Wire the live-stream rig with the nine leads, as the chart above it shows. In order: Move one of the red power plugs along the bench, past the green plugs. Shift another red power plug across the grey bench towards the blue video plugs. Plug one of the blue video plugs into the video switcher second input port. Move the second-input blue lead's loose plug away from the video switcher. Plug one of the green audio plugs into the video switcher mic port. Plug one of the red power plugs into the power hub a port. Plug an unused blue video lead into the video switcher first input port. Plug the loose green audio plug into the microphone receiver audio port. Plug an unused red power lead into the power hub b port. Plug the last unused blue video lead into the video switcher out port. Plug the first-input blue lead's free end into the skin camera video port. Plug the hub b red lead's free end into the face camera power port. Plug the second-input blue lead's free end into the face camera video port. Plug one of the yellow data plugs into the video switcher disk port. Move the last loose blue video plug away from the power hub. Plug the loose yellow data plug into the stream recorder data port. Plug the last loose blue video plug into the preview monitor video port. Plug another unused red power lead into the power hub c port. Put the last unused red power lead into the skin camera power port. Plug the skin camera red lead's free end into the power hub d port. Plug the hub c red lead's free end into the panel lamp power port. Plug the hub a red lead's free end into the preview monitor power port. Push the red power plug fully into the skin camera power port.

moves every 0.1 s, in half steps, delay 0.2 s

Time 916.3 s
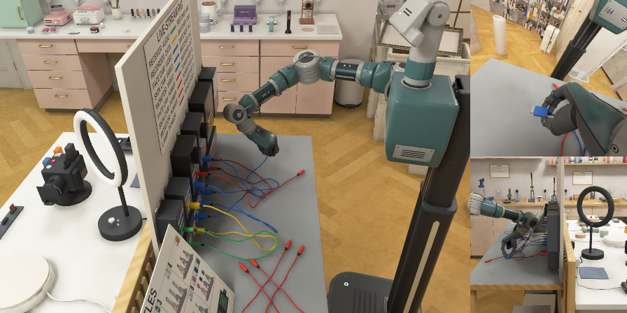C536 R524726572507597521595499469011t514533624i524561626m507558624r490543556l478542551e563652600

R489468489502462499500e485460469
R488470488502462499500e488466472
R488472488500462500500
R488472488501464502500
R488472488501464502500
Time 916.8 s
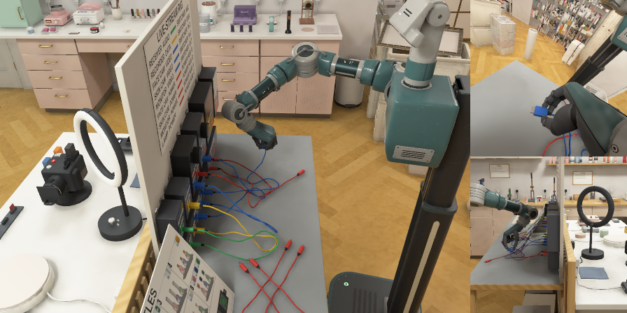C536 R521717570499597523600500503011t514533624i524561626m507558624r490543556l478542551e560642594

R488472486501462502500
R488474486501462502500
R486472488501464502500
R486472488501464502500
R486472488501462502500
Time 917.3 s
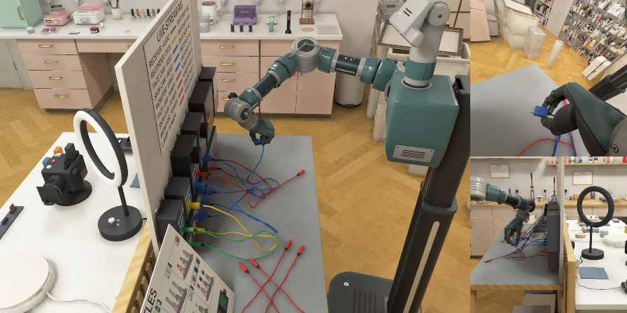C536 R517710567490597521593501537011t514533624i524561626m507558624r490543556l478542551e559636590

R488474488501462502500
R484476487499464503500
R480478489499464503500
R476480490501462502500
R475482491501462502500
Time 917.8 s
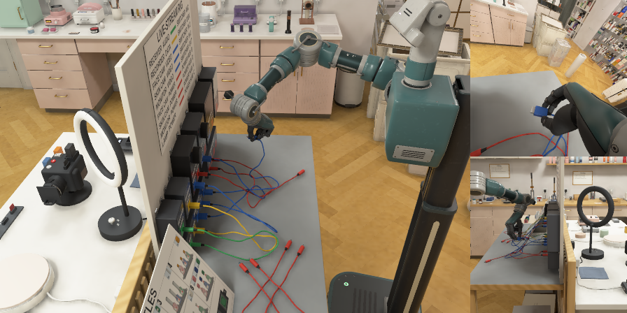C536 R512703564482597517575503566011t514533624i524561626m507558624r490543556l478542551e559630589

R474484489501464502500
R472484490499464503500
R477486492499466503500
R480488493499472503500
R484490494501478502500
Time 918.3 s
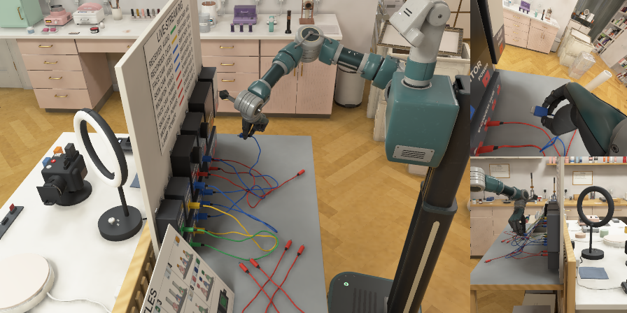C536 R505699562476597509548504588011t514533624i524561626m507558624r490543556l478542551e560625588

R487492495500482500500
R494494496500490500500
hold
hold
hold
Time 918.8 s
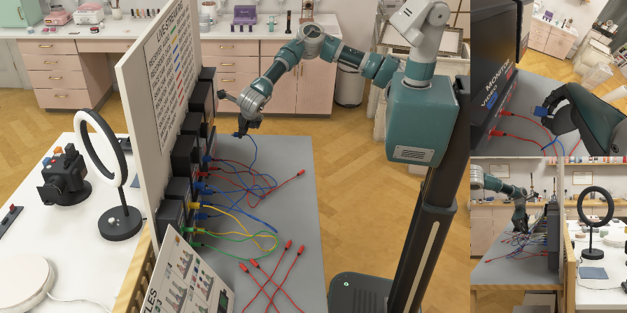C536 R501697561474596504530505595011t514533624i524561626m507558624r490543556l478542551e561623589

R485502500498500501500
R467502503496500502500
R451502503
R445498503
R447498503
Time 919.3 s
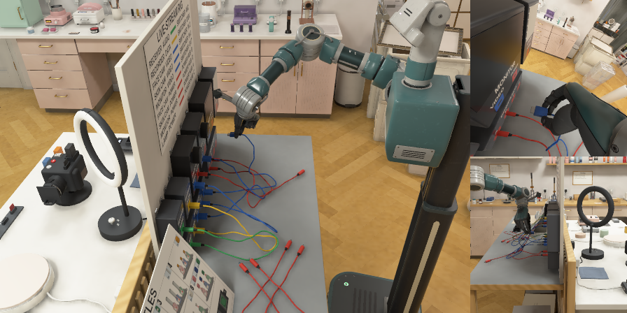C536 R496697562473596502530506595011t514533624i524561626m507558624r490543556l478542551e560624588

R453498502
R464498502
R474498500
R483498501
R488498498
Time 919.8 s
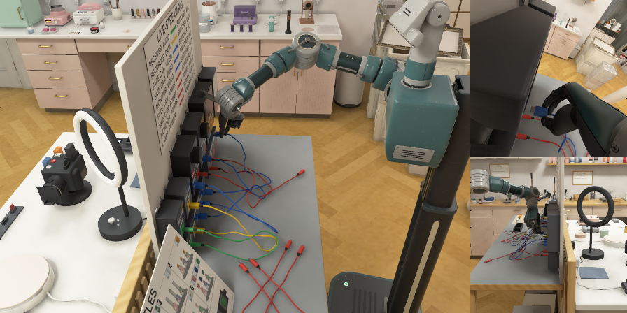C536 R483697563473596502530506595011t514533624i524561626m507558624r490543556l478542551e556629580

R493500499
R495500498
R497500497
R497498497
hold
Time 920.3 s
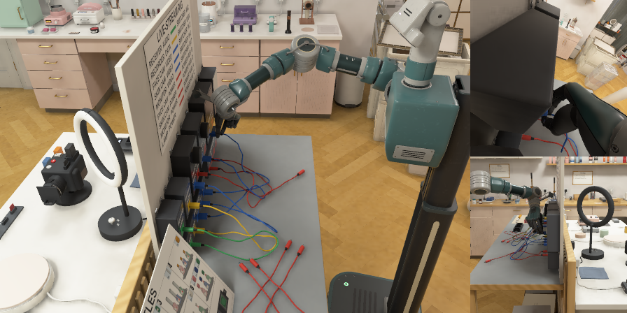C536 R480697563473596502530506595011t514533624i524561626m507558624r490543556l478542551e555630578

hold
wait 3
R498498496
R498496496
R498500496
R498504496
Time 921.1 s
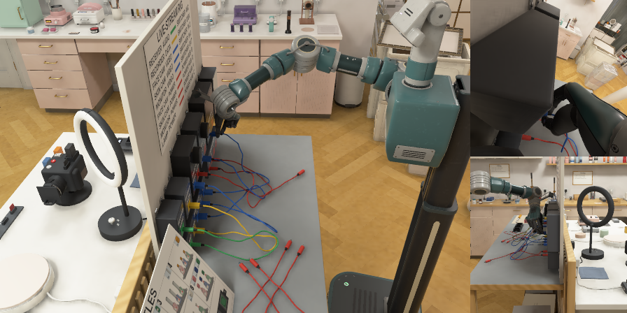C536 R480697563473596502530506595011t513534624i524561626m507558624r490543556l478542551e555630577

R498502496
R498498494
R498496496
R498498501
R497498499
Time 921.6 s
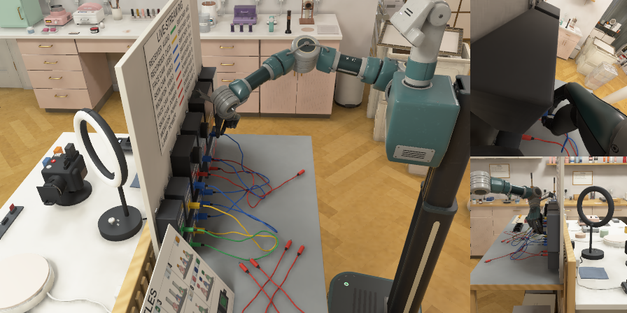C536 R480697563473596503530506595011t513534624i524561626m507558624r490543556l478542551e555631577

hold
hold
R496500495
hold
hold
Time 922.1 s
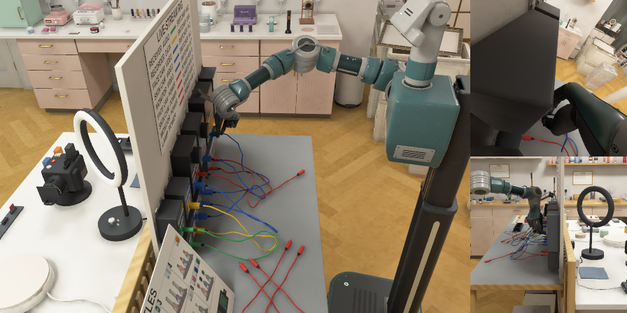C536 R480697563473596502530506595011t513534624i524561626m507558624r490543556l478542551e555630577

R503498497
R507500497502498504500
R511504495501498513500
R514506496503500523500t504522492i498487495m499491496
R513506499503500527500i498487496
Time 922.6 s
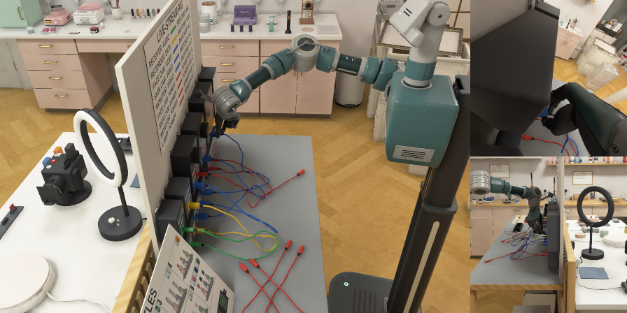C536 R480697563471596503529506595011t513534624i524561626m507558625r490543556l478542551e555630578

R509508496503500527500
R506510498502500525500
R503508497501500523500
R503504497502500514500t504524492i497486495m499490496
hold
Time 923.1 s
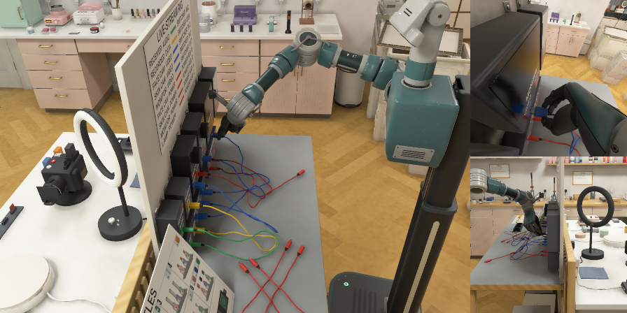C536 R481699563450586504527511596011t513533624i525561626m507558625r490543556l478542551e558628585

Rt504525491m499489495
Rt504526490i497485495m499488495
R502498499499500498500i497484494m499488494
R500494500495500489500
R499490503492500480500
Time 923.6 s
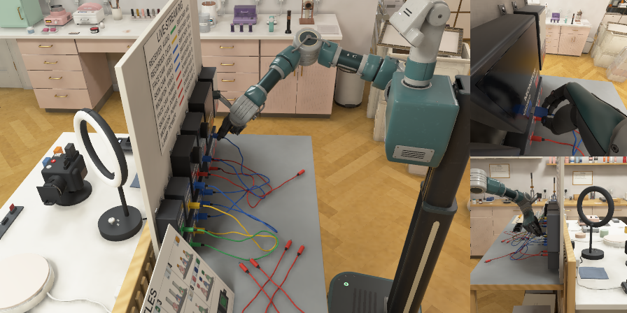C536 R481700563446584504527512596011t513533624i524561626m506558625r490543556l478542551e558628586

R498488501494500474500
R497488499496500474500
R498488496498500475500
R498490496497500477500
R498494496499500487500
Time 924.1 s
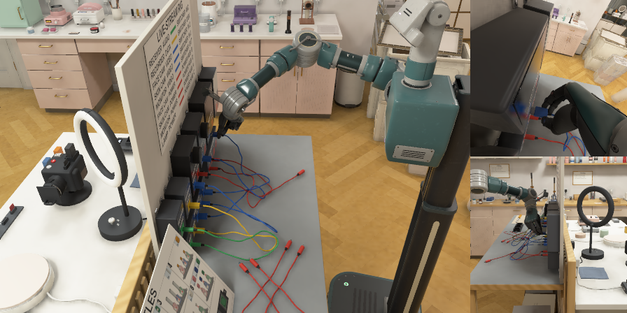C536 R481698563464593500529511595011t513533624i525560626m506558625r490543556l478542551e558628584

R497498499
R498498501
R497498499
R497498497
R497500497
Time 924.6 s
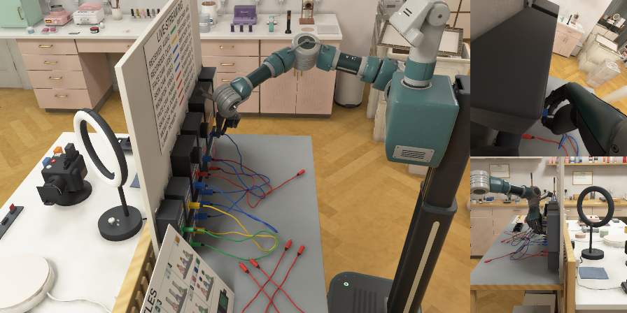C536 R481697563471596500530509595011t513533624i525560626m506558625r490543556l478542551e556630580

hold
hold
hold
hold
hold
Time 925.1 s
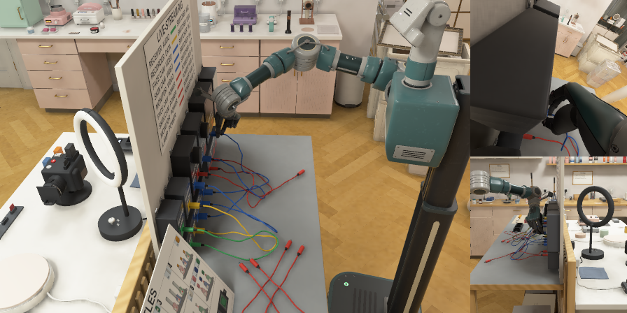C536 R480697563471596500530509595011t512533624i525560626m506558625r490543556l478542551e556630580

hold
hold
hold
hold
hold
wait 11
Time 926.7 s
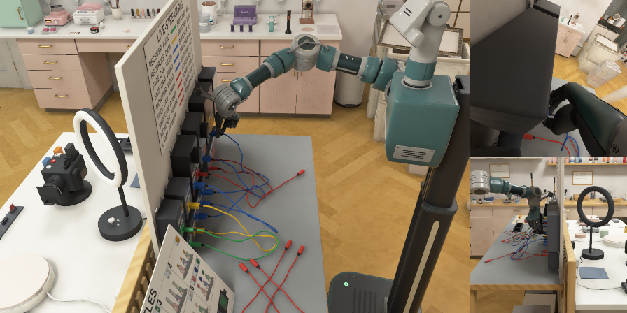C536 R480697563471596500530509595010t511533624i525560626m506558625r490543556l478542551e556630580

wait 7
R497498499
R495498498
R494500496
R492500497
R494500496500500500500
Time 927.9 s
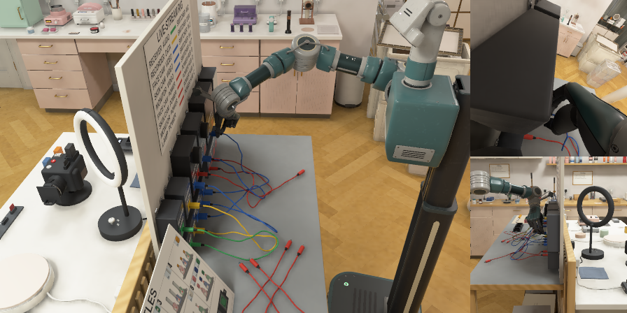C536 R479697564471596500530509595010t510534624i525560626m506558625r490543556l478542551e556630579

hold
R497500497
hold
hold
hold
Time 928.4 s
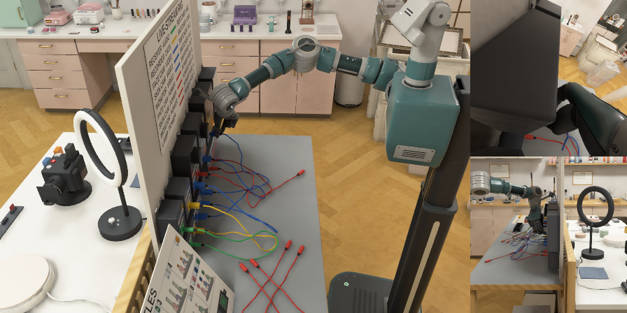C536 R479697564471596500531509595010t510534624i525560626m505558625r490543556l478542551e555631578

R492500497
R490500498
R486500497
R483500496
hold
hold
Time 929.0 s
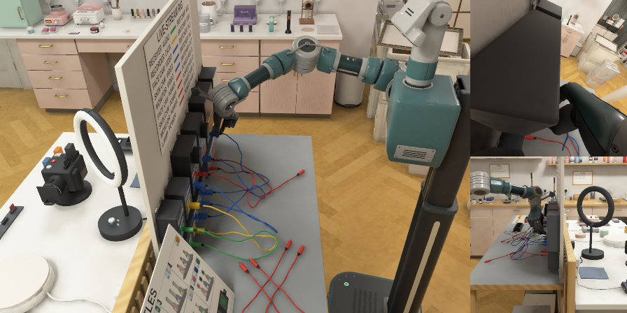C536 R478697564472596500531509595010t509534624i525560626m505559625r490543556l478542551e555631577

hold
R487498495
R484498494
R484500494
R482500492
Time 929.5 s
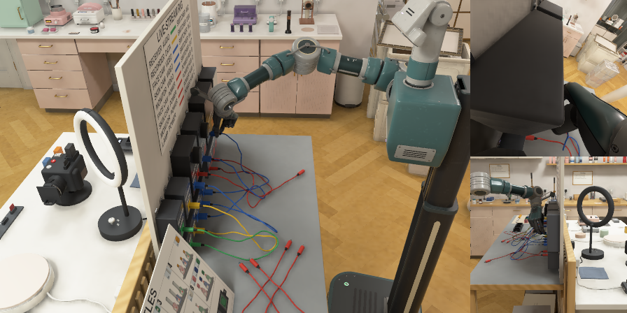C536 R478697564472596500531509595010t508535623i525560626m505560625r490543556l478542551e555632576

hold
hold
hold
R485500491
hold
R486500488
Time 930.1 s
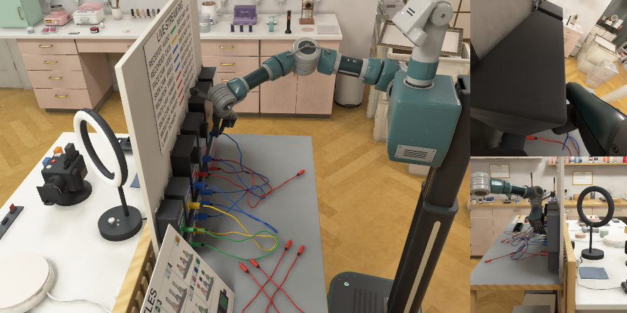C536 R478696564472596500531509595010t508536623i525561626m505560626r490543556l478542551e554632575

R486500486
hold
hold
hold
R489500494
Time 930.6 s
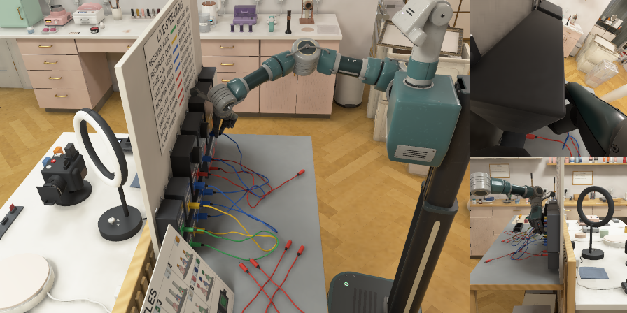C536 R478696563472596501531509595010t509536623i525562626m505560626r490543556l478542551e554632575

R491500495
R492500497
R494498496
R494500496
R492504497
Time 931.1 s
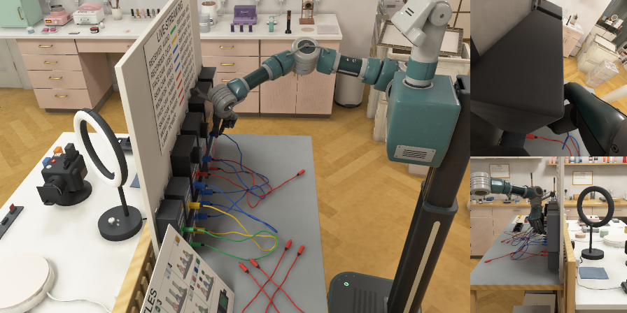C536 R478697563472596500531509595010t510536624i525562626m505560625r490543556l478542551e554632576

hold
R492500497
hold
hold
R490498496
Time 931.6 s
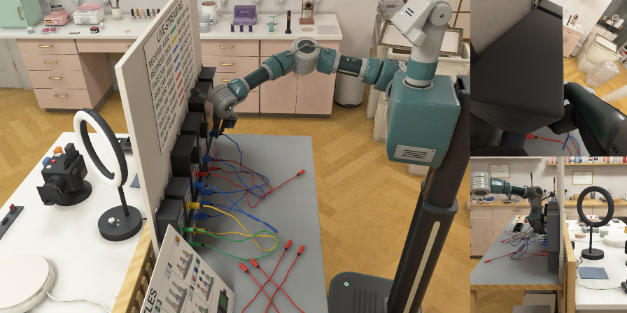C536 R478697563472596500531509595010t510536624i525562626m505560625r490543556l478542551e555632576

R487498495
R484498494
R480498493
R480498493
R478498494
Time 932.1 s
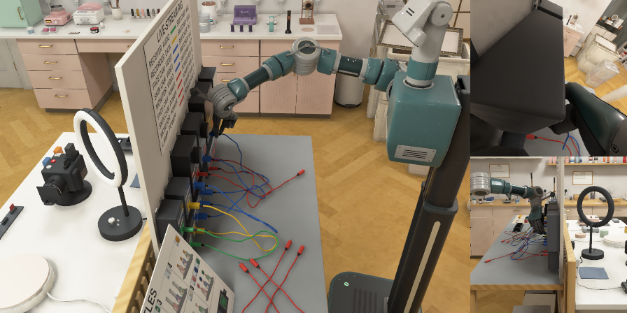C536 R478697563472596500531509595010t509536623i525562626m505560626r490543556l478542551e554632576

hold
hold
R492500497
R497500497
R501500497
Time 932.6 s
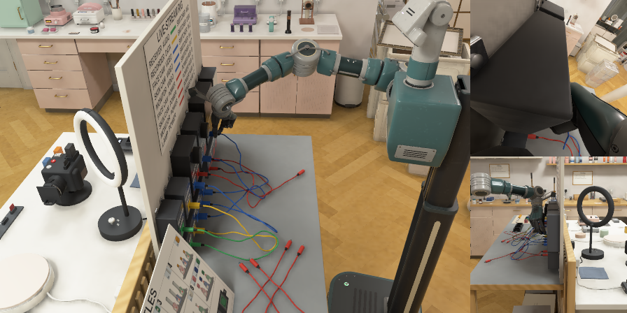C536 R477697563472596500531509595010t509536623i525562626m505560625r490543556l478542551e554633574

R504500498
R506500498
R507498497
hold
hold
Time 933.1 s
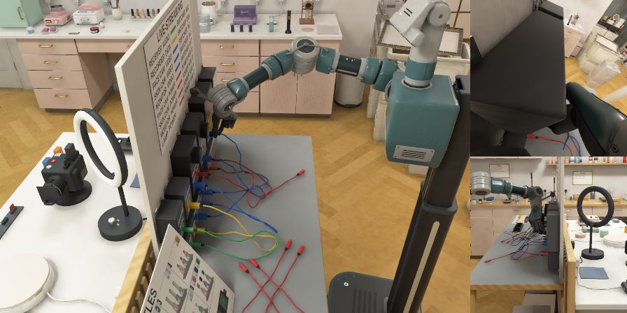C536 R477697563471596500530509595010t511535624i525562626m506560625r490543556l478542551e555631577

hold
hold
R503500497t506522491i496486495m500489495r500500501l500499501
R501500497t505510497i498494498m500497498r500499504l501498502
Rt504495500i499504499m500507500r500498508l501499505
Rt503490500i500507499m500510500r500499506l501498505
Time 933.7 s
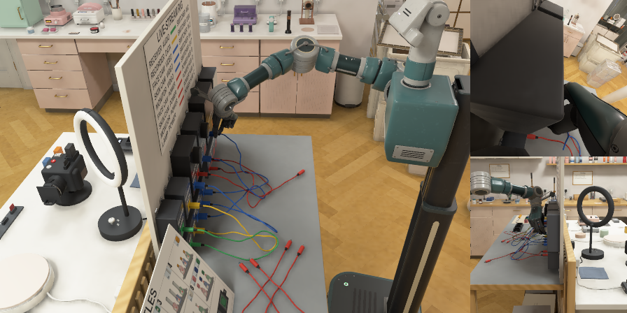C536 R477697563471596500530509595011t511535624i525562626m506559625r490543556l478542551e555631578

Rt503489500i499508499m500510500r500499503
Rr500500502l500500502
R501498497t501497500i499502500m500502500r500500502l500500502
Rr500500502
Rt500501500m500499500l500499502
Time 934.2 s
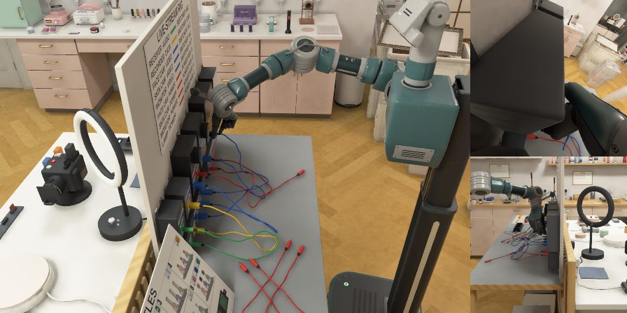C536 R478697563471596500530509595031t515524624i524570625m506570625r490541563l479539557e555631578

Rr500499501
R503492497501500502500r500499501
R507484497502500506500
R514476496506496510500
R522472495509492516500
R531470496513488521500
R541474494514488524500
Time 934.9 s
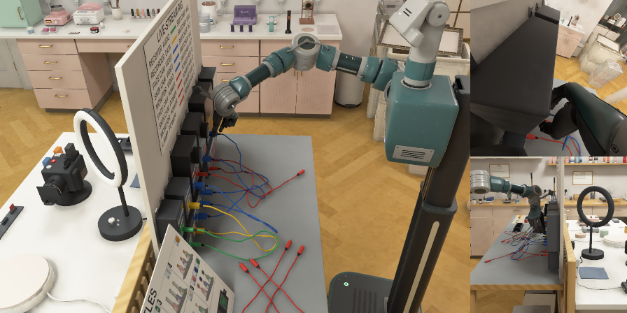C536 R478694563467595501529509595030t515524624i523570625m506569625r490540566l478539559e556628579

R543480493512488523500
R536488494508490520500
R522494495505494511500
hold
hold
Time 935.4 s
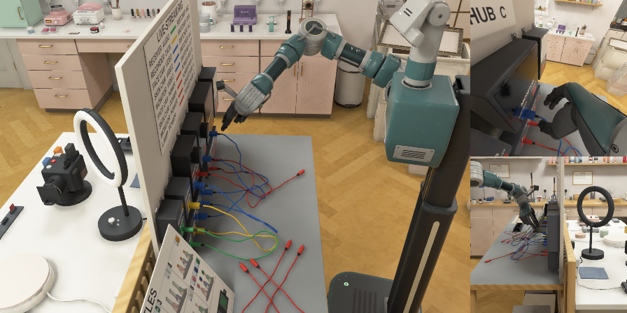C536 R487688562449586506518503598030t515524624i523570625m506569625r490540566l478539559e562619588

hold
R520486496502500499500
R539474495
R562476492
R576488490
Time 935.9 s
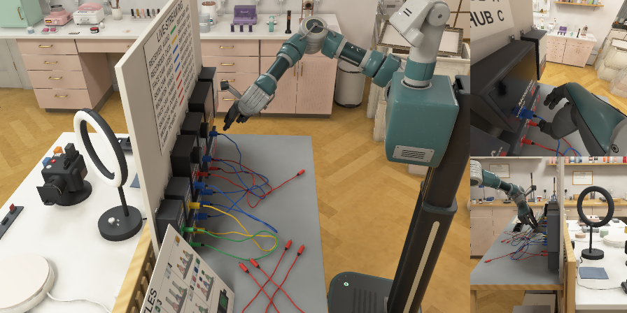C536 R489687562448585507517503599030t515524624i523570625m506569625r490540566l478539559e563618589

R580496489
R576498490500500500500
R568496491
R558492493
R534494492
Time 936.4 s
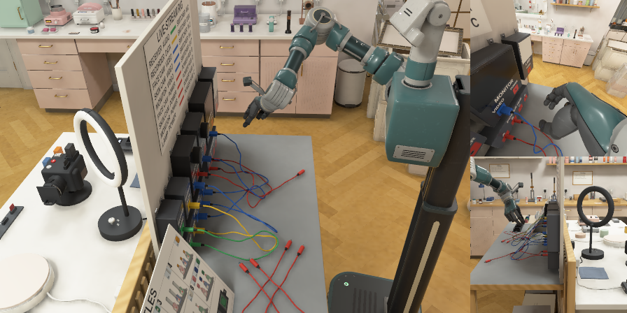C536 R508684561447585507516503599030t515524624i523570625m506569625r490540566l478539559e569612595

R511498495
hold
hold
B500501501
B499507510
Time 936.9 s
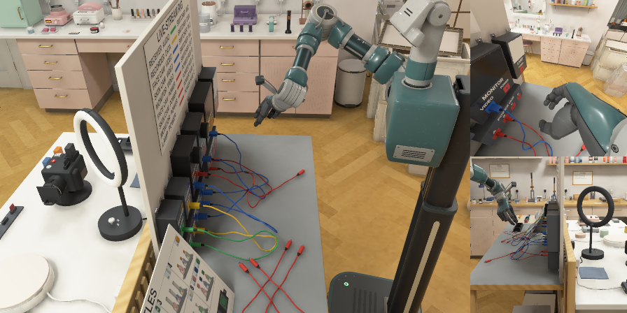C536 R515683560448585507516503599030t515524624i523570625m506569625r490540566l478539559e571611597

B496519526
B493533544
B491544557
R502498488 B490550564
B489550565
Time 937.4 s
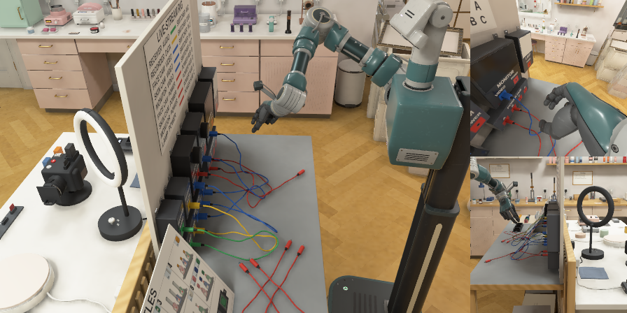C536 R512683546447585502510503599030t515524624i523570625m506569625r490540566l478539559e564611584

B490545560
B492536549
B495524532
B498510514
hold
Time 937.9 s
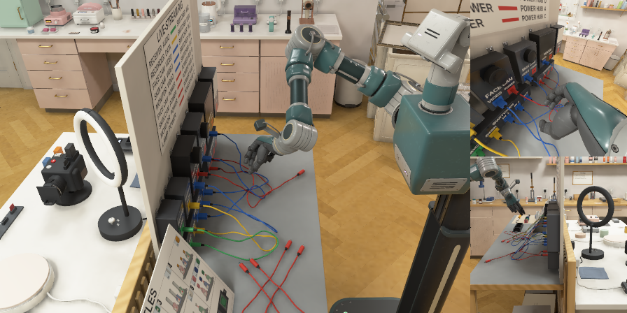C536 R507683489448585492488502599030t515524624i523570625m506569625r490540566l478539559e550611542

hold
hold
hold
R503498492501500502500
hold
